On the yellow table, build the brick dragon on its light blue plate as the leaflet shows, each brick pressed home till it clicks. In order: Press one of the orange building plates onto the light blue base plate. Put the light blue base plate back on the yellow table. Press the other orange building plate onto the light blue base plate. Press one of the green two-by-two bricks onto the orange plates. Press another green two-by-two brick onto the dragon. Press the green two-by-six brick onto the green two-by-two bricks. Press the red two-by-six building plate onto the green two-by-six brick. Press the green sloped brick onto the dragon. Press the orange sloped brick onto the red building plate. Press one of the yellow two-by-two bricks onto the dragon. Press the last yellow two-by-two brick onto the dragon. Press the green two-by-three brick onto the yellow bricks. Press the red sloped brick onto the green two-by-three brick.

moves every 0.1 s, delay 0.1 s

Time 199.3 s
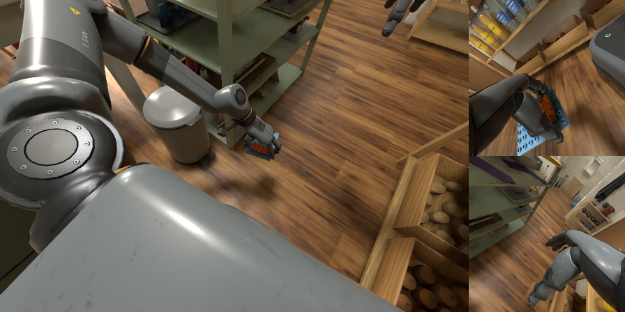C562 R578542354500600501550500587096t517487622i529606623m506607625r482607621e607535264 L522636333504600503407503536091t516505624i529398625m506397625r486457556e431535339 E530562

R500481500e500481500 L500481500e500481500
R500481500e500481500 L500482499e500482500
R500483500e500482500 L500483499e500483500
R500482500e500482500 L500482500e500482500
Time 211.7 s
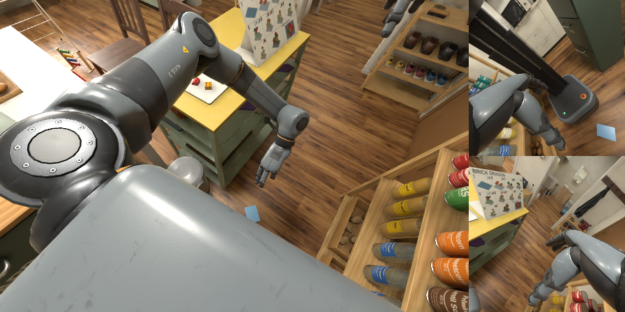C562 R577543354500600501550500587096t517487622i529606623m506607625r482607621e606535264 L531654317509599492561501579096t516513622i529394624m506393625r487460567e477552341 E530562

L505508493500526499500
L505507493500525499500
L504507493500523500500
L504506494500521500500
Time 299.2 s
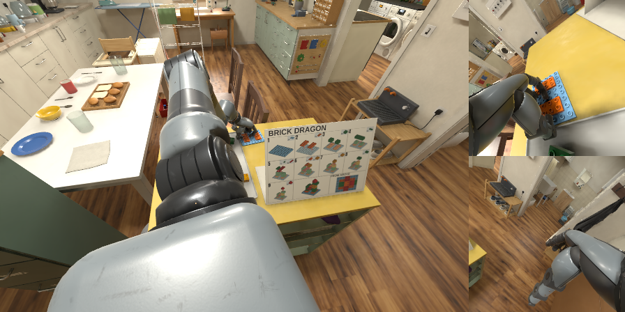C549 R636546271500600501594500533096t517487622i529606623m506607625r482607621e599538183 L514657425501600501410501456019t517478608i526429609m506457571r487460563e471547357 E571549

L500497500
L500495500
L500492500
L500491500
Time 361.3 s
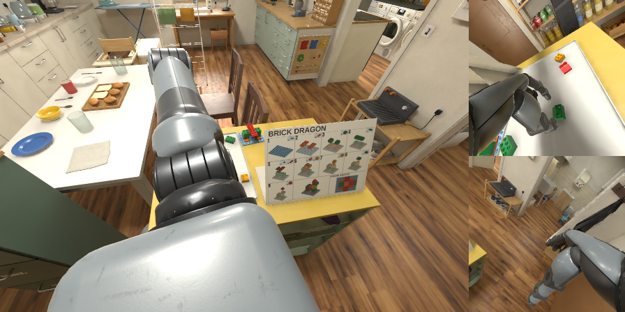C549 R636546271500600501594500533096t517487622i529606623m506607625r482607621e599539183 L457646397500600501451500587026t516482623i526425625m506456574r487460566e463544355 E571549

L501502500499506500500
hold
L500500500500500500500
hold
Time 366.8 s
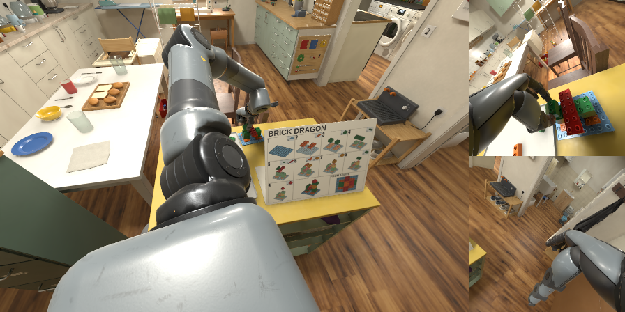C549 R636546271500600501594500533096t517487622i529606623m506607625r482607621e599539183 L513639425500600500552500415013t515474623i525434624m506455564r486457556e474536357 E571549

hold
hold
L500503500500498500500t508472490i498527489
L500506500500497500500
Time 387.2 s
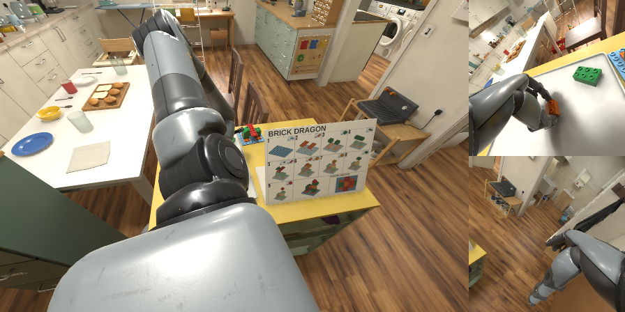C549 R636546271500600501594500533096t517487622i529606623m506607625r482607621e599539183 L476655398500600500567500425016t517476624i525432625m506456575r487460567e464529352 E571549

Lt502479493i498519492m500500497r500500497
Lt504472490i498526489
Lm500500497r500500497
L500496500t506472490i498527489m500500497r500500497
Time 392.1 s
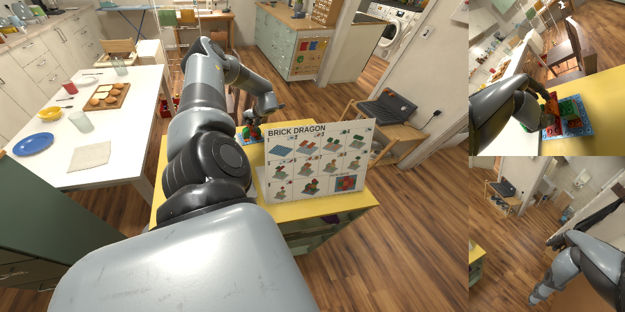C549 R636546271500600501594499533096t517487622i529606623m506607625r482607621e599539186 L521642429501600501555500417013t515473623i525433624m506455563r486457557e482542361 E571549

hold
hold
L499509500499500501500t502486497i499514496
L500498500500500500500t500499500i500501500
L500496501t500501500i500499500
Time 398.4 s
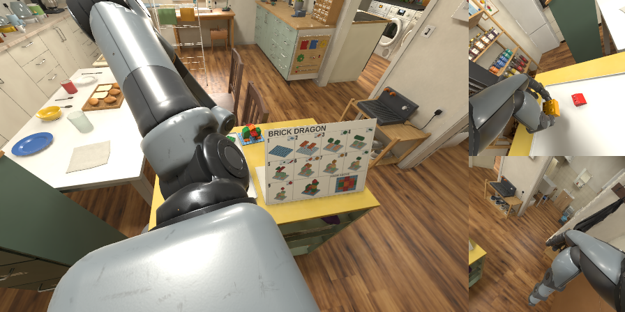C549 R636546271500600501594500533096t517487622i529606623m506607625r482607621e599539184 L470633353501600500573500569013t514474623i525434624m506456566r487459558e452515339 E571549

L532476539500524500500
L533479540500524500500
L533482541500524500500
L534485541500524500500
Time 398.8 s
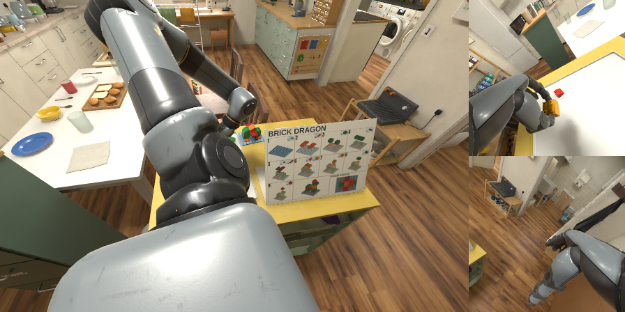C549 R636546271500600501594500533096t517487622i529606623m506607625r482607621e599539183 L483623370500600500592500539013t514474623i525434624m506455564r486458557e454517341 E571549

L534488542500524500500t508473491i498527489
L534491542501524500500
L534493542501524500500
L535496543501524500500
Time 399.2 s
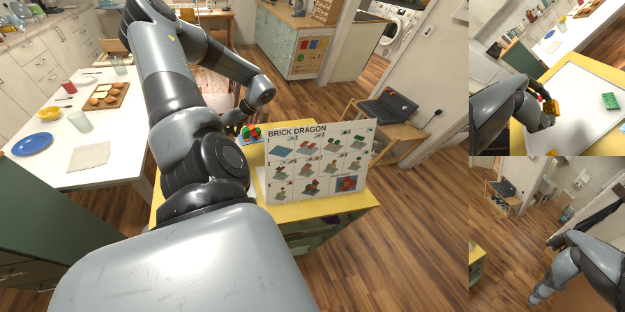C549 R636546271500600501594500533096t517487622i529606623m506607625r482607621e599539183 L497618388500600499600500504013t516474623i525434624m506455564r486458557e461522348 E571549

L535499543501524500500
L535502542501524500500
L534505542501524500500
L534510542501524500500
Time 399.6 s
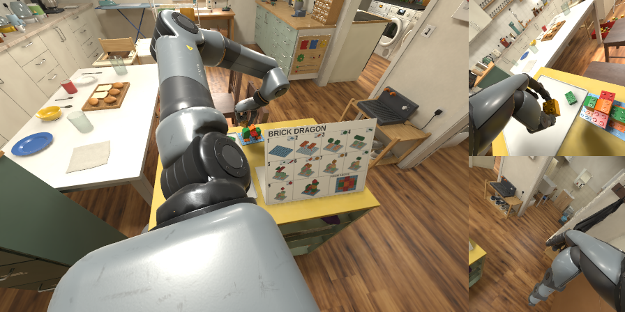C549 R636546271500600501594500533096t517487622i529606623m506607625r482607621e599539183 L511618406499600499595500469013t516474623i525434624m506455564r486458557e470530354 E571549

L534515541501524499500
L531522538501524499500
L527528533501524499500
L520532525501524499500e517516504
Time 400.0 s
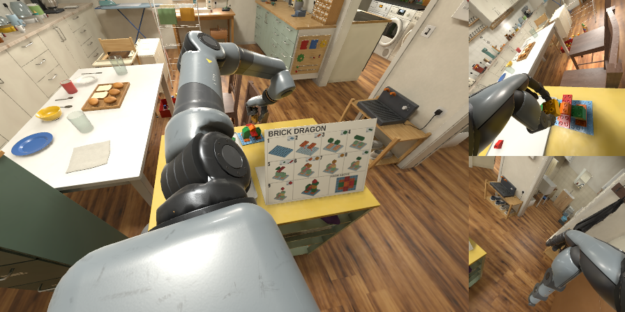C549 R636546271500600501594500533096t517487622i529606623m506607625r482607621e599539183 L525625423499600499579500439013t516474623i525434624m506455564r486458557e480539358 E571549

L512532515501524499500
L506528506501520499500
L501522501501514499500
L500513500501508499500
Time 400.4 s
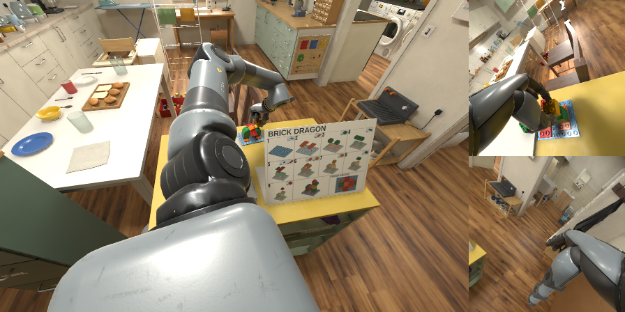C549 R636546271500600501594500533096t517487622i529606623m506607625r482607621e599539183 L530638429499600499556500417013t516474623i525434624m506455564r486458557e485545359 E571549

L500506500
hold
hold
hold
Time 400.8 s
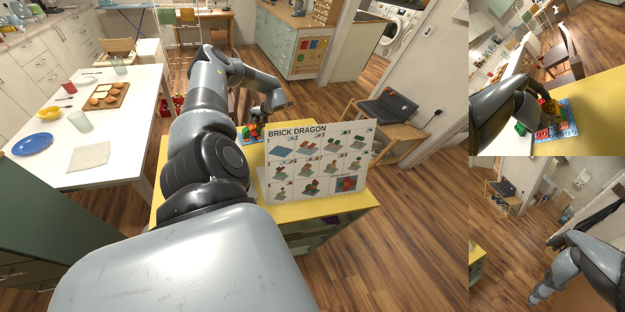C549 R636546271500600501594500533096t517487622i529606623m506607625r482607621e599539183 L530640429500600500552500415013t516474623i525434624m506455564r486458557e484546359 E571549

L497501500500499500500
L496504500
L496505499
L497505499
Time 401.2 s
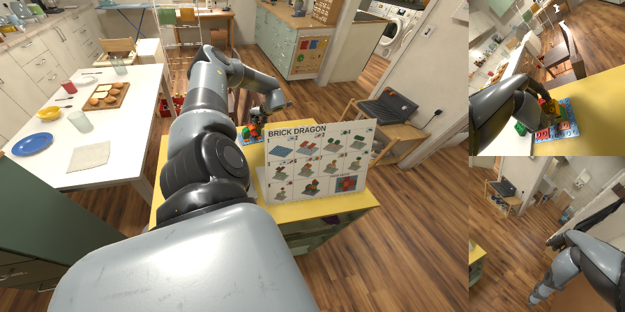C549 R636546271500600501594500533096t517487622i529606623m506607625r482607621e599539183 L529641429500600500553500415013t516474623i525434624m506455564r486458557e484546360 E571549

L498503499
L499502499
L499503500
L499504500
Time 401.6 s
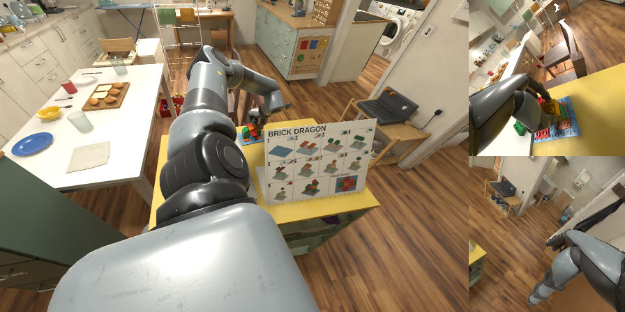C549 R636546271500600501594500533096t517487622i529606623m506607625r482607621e599539183 L528643429500600500553500415013t516474623i525434624m506455564r486458557e484546360 E571549

hold
L500503500
hold
hold
L500506500
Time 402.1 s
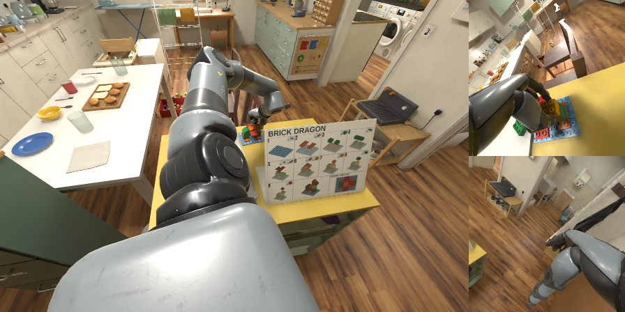C549 R636546271500600501594500533096t517487622i529606623m506607625r482607621e599539184 L528643430500600500553500415013t516474623i525434624m506455564r486458557e484547360 E571549

L500508500
L500512499
L500515499
L499514499
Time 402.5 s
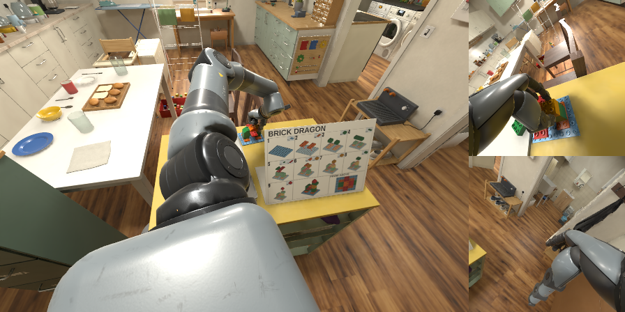C549 R636546271500600501594499533096t517487622i529606623m506607625r482607621e599539184 L528644430501600501554500416013t516474623i525434624m506455564r486458557e485548361 E571549

L499514500t504474491
hold
hold
L500505499499500501500t503480494i498520493
L500499499500500500500t501493499i499507499
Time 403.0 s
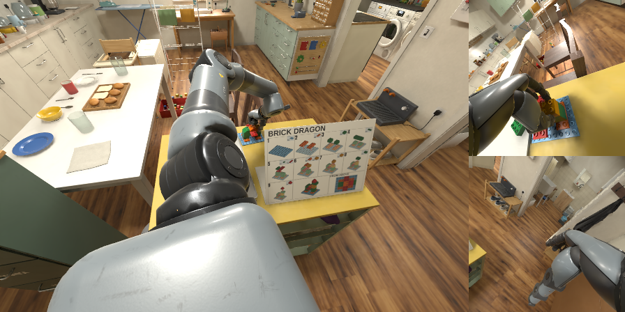C549 R636546271500600501594499533096t517487622i529606623m506607625r482607621e599539184 L528645430501600501554500416013t515474623i525434624m506455564r486458557e485548361 E571549

L500498500t501500500i500499500
L500496500t501501500i500499500
L500490499t501501500i500498500
L500483499500499500500t500502500i500498500
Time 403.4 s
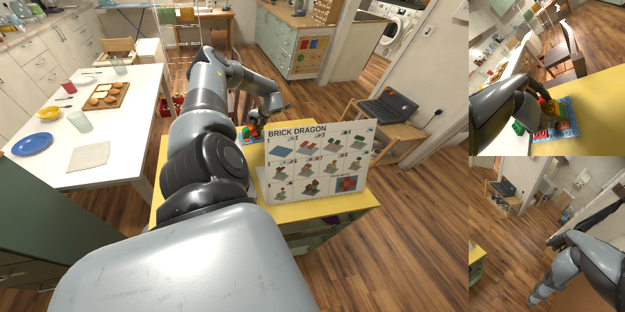C549 R636546271500600501594500533096t517487622i529606623m506607625r482607621e599539183 L528643429501600501554500416017t515476623i525432625m506455564r486458557e484546359 E571549

L498478496500494500500t501506500i501495500m500500502r500501501
L495478492500487500500t501507500i500494500m500501505r500501505
L491482486500478500500t501505500m500500506r500502506
L488488481500470500500t501502500m500500506r500502506
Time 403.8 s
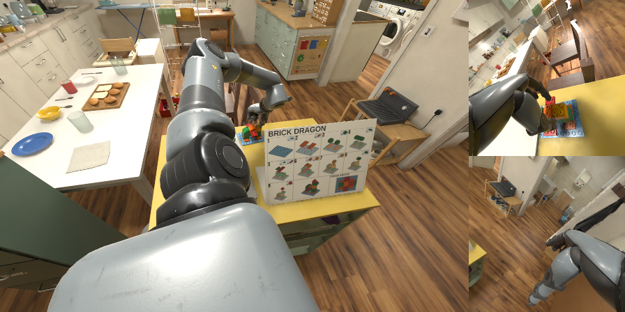C549 R636546271500600501594500533096t517487622i529606623m506607625r482607621e599539183 L526634427501600502565501424025t516482623i526426625m506456567r487459560e482542359 E571549

L486493479500467500500i500499500m500500506r500501505
L485496479499467501500
L485499478499467501500m500500503r500499502
L485501477499468500500
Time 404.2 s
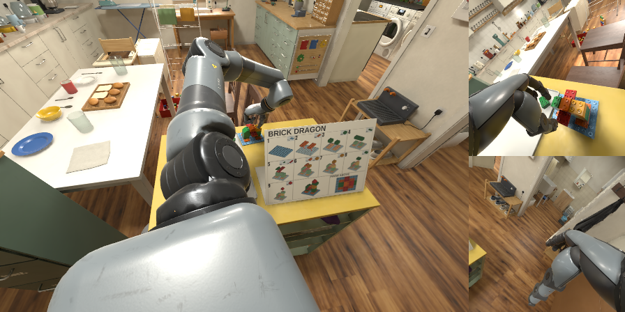C549 R636546271500600501594500533096t517487622i529606623m506607625r482607621e599539183 L520631418500600502593500462026t516483623i526425625m506456574r487460566e482542359 E571549

L484502477499469500500r500500501
L484503478499469500500
L484504478499469501500
L485505477499470501500
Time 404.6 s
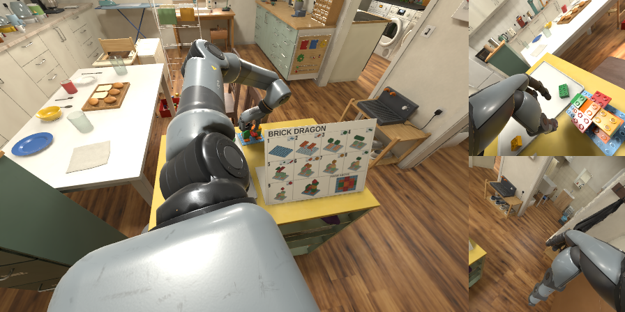C549 R636546271500600501594500533096t517487622i529606623m506607625r482607621e599539183 L514632408500600501600500507026t516483623i526425625m506456575r487460567e482543359 E571549

L486506477500471500500
L486507477500471500500
L486507477499471500500
L486507477499471499500
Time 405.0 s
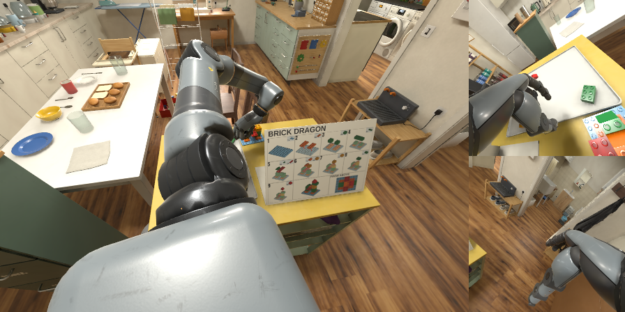C549 R636546271500600501594500533096t517487622i529606623m506607625r482607621e599539183 L508635398499600501587500548026t516483623i526425625m506456575r487460567e479543359 E571549

L487508477500472499500
L488509477500473500500
L489509476499473500500
L490509476499474500500
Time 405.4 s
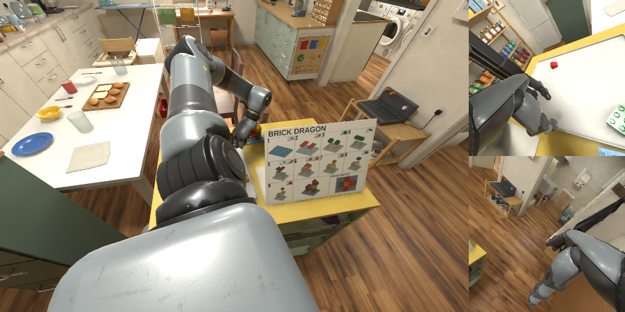C549 R636546271500600501594500533096t517487622i529606623m506607625r482607621e599539183 L503638388499600501561500579026t516483623i526425625m506456575r487460567e474541358 E571549

L491509476500475499500
L493510475500475499500
L495510475499475499500
L498510475499476499500
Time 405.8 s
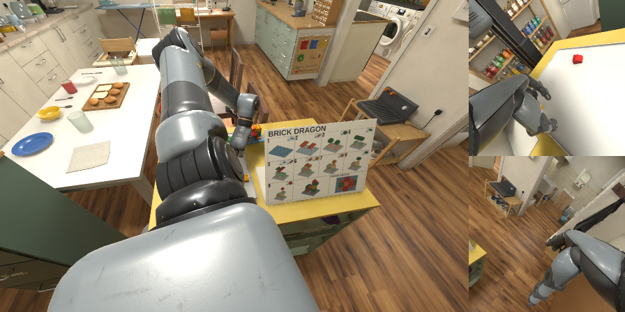C549 R636546271500600501594500533096t517487622i529606623m506607625r482607621e599539183 L500642378499600500527500596026t516483623i526425625m506456575r487460567e469537356 E571549

L500510475500477500500
L504509475500477500500
L508508477500478499500
L512508478500479499500
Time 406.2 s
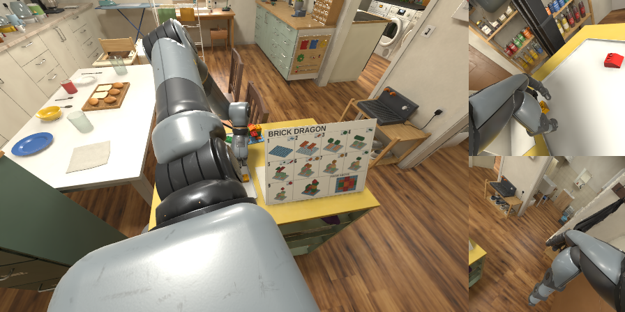C549 R636546271500600501594500533096t517487622i529606623m506607625r482607621e599539183 L501646368499600500493500600026t516483623i526425625m506456575r487460567e466533354 E571549

L517507481500479500500
L519505484500481500500
L518503489500486499500
L515502493500492499500
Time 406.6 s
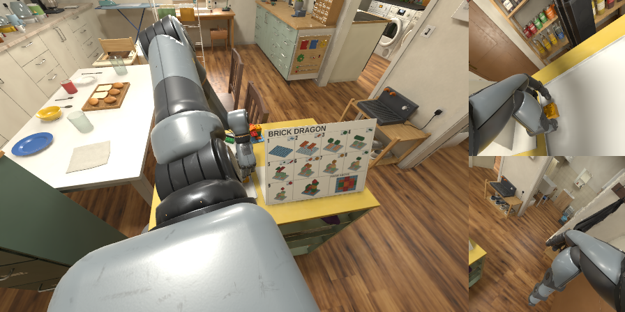C549 R636546271500600501594500533096t517487622i529606623m506607625r482607621e599539183 L509649360499600500464500593026t516483623i526425625m506456575r487460567e465531353 E571549

L509501496500496499500
hold
hold
L500502501500501500500
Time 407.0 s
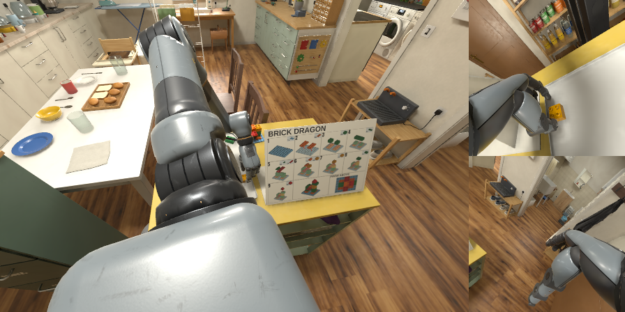C549 R636546271500600501594500533096t517487622i529606623m506607625r482607621e599539183 L512649359500600500459500591026t516483623i526425625m506456575r487460567e465531353 E571549

L500506502
L501509502
L500510501
L500510500
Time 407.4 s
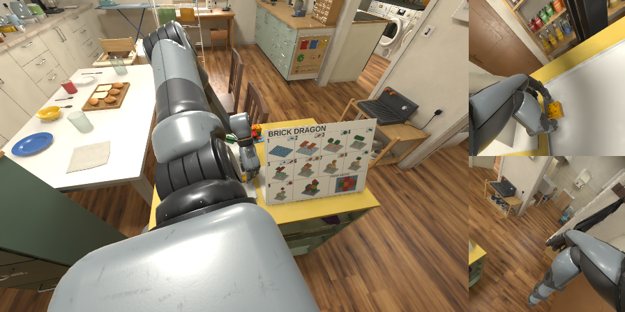C549 R636546271500600501594500533096t517487622i529606623m506607625r482607621e599539183 L512652360500600500460500592026t516483623i526425625m506456575r487460567e466534354 E571549

L499508500
L500506500
hold
L500501500
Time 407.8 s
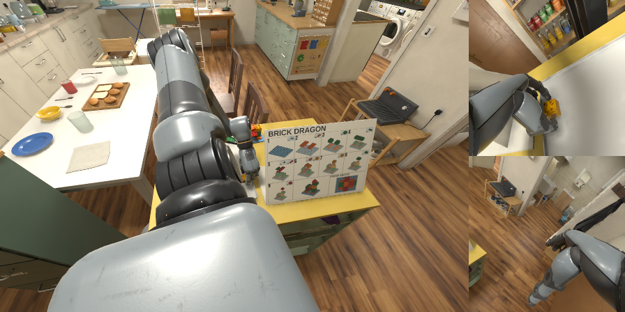C549 R636546271500600501594500533096t517487622i529606623m506607625r482607621e599539183 L512656360500600500460500592026t516483623i526425625m506456575r487460567e467537355 E571549

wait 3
Lt501495500i500505500
Lt500489500i499510500
Li499511500
Lt500490500i499510500
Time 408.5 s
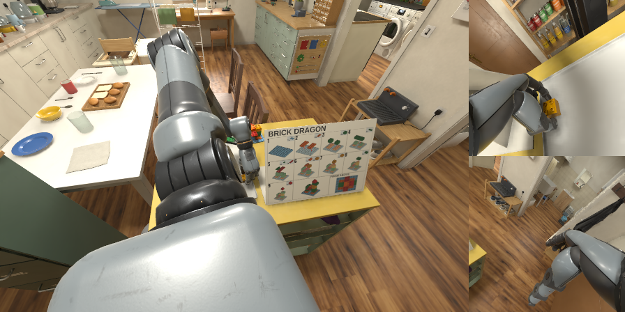C549 R636546271500600501594500533096t517487622i529606623m506607625r482607621e599539183 L512656360500600500460500592020t517479623i526429625m506456575r487460567e467537355 E571549

Lt501498500i500504499
Lt502487497i499514495m500500498r500500498
Lt503477492i498523490m500500497r500500497
Lt504473491i498525489
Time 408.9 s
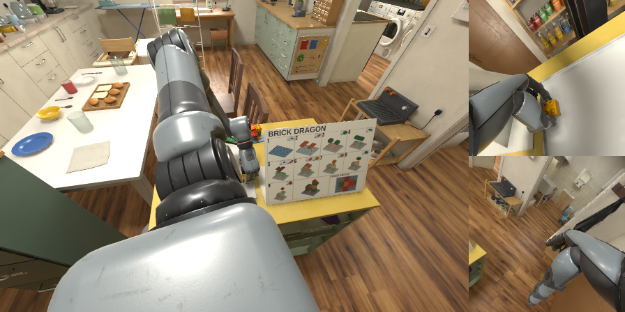C549 R636546271500600501594500533096t517487622i529606623m506607625r482607621e599539183 L512656360500600500460500592015t516476624i525433625m506456574r487460566e467537355 E571549

L500496500t505472490i498527489m500500497r500500497
L500488500t506472491m500500497r500500497
L501481503500503500500m500500497r500500497
L503479508500508500500m500500497r500500497
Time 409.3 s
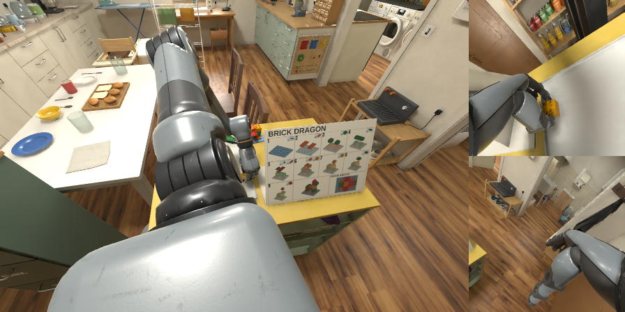C549 R636546271500600501594500533096t517487622i529606623m506607625r482607621e599539183 L512653360500600500460500592013t514474623i525434624m506456570r487460562e466535354 E571549

L504481516500516500500
L505485523500526500500m500500497r500499497
L506489527499532500500
L507491528499534501500t508472491m500500497
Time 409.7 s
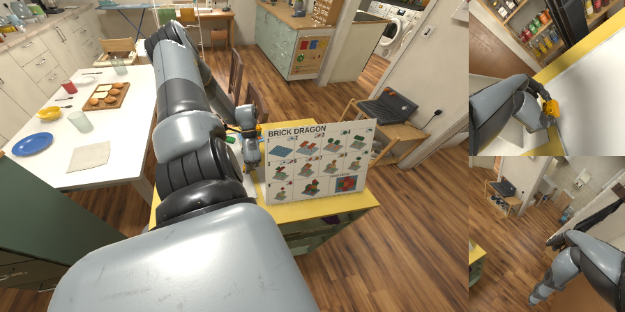C549 R636546271500600501594500533096t517487622i529606623m506607625r482607621e599539184 L514645366501600500483500598013t514474623i525434624m506456567r487460559e467535355 E571549

L507492527500535501500r500499499
L507492527501535501500
L508492527501534501500
L508492527500535501500m500499499r500499499
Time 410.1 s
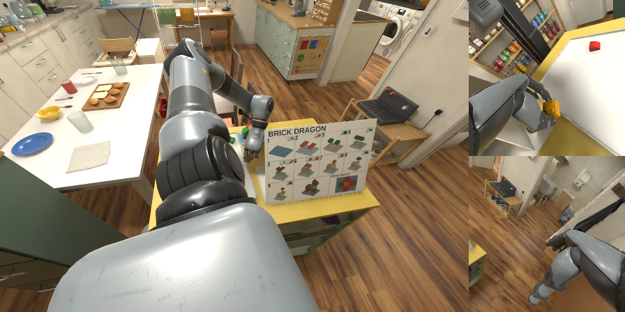C549 R636546271500600501594500533096t517487622i529606623m506607625r482607621e599539183 L516641378501600500533500594013t515475623i525434625m506456564r487458557e474543358 E571549

L507493528500535500500
L507493528500535500500
L508493528501535501500
L508494528501535501500
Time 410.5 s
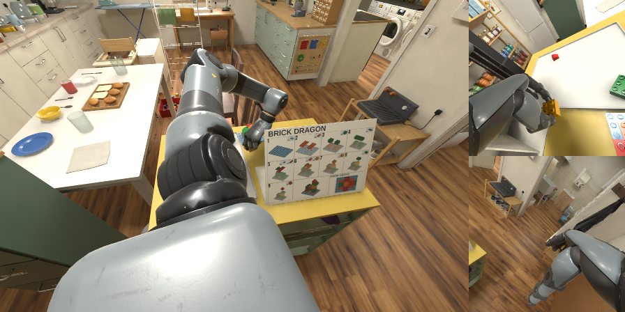C549 R636546271500600501594500533096t517487622i529606623m506607625r482607621e599539183 L519638390501600499575500566014t515475623i525434625m506455563r486457556e481548359 E571549

L508494527500535500500
L507494527500535500500
L507494528501535500500
L507495528501535500500
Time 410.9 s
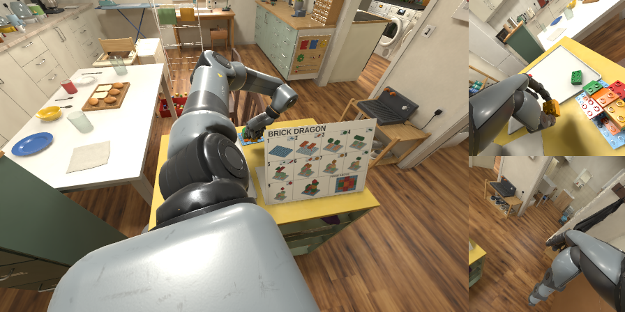C549 R636546271500600501594500533096t517487622i529606623m506607625r482607621e599539183 L522635402500600499598500521014t515475623i525434625m506455563r486457556e486548360 E571549

L508495528501535500500
L508495528500536500500
L508496528500536500500
L507497527501535500500
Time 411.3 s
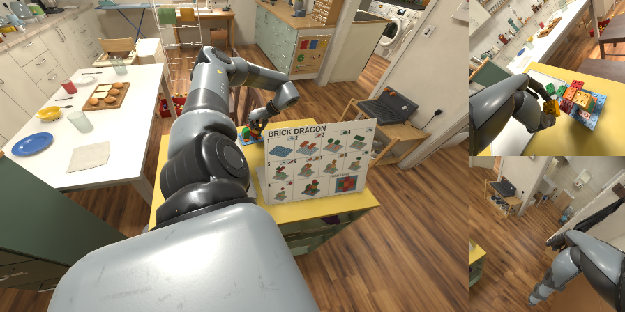C549 R636546271500600501594500533096t517487622i529606623m506607625r482607621e599539183 L525633414500600499595500470014t515475623i525434625m506455563r486457556e486546360 E571549

L507498527501534500500
L507501527500534499500
L506505522500529499500
L503509512500520500500
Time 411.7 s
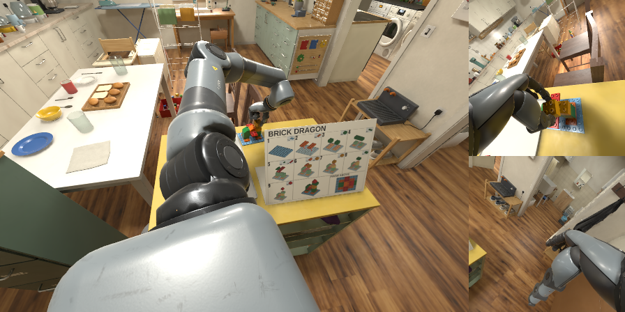C549 R636546271500600501594500533096t517487622i529606623m506607625r482607621e599539183 L528632426500600499569500427014t515475623i525434625m506455563r486457556e483544359 E571549

L502509505500511500500
L501505501
L500501500501501499500
hold
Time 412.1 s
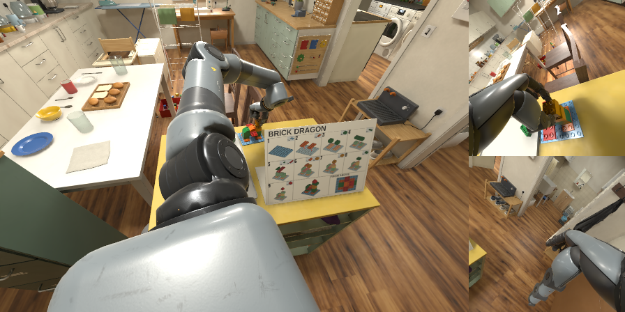C549 R636546271500600501594500533096t517487622i529606623m506607625r482607621e599539183 L529635429499600499554500416014t515475623i525434625m506455563r486457556e482544359 E571549

hold
L499503499500499500500t508472491
L499506499500498500500e506500501
L500506500e506501501
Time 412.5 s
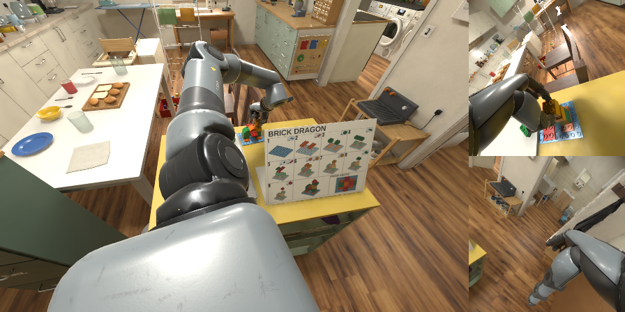C549 R636546271500600501594500533096t517487622i529606623m506607625r482607621e599539183 L528635429500600500554500416014t516475623i525434625m506455563r486457556e482544359 E571549

L501504500
hold
hold
hold
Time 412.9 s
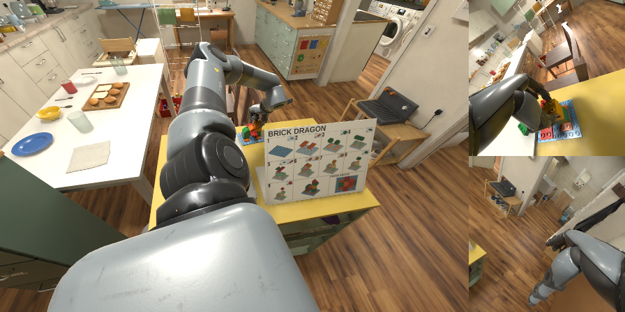C549 R636546271500600501594500533096t517487622i529606623m506607625r482607621e599539183 L528638429500600500555500416014t517475623i525434625m506455563r486457556e483544359 E571549

hold
L498500499500503500500
L497500499500506500500
hold
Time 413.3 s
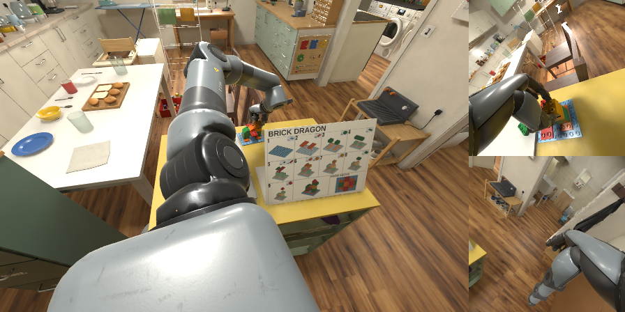C549 R636546271500600501594500533096t517487622i529606623m506607625r482607621e599539183 L528638429500600500553500416014t517475623i525434625m506455563r486457556e482544359 E571549

L499500499
L500502500
L500504500
hold
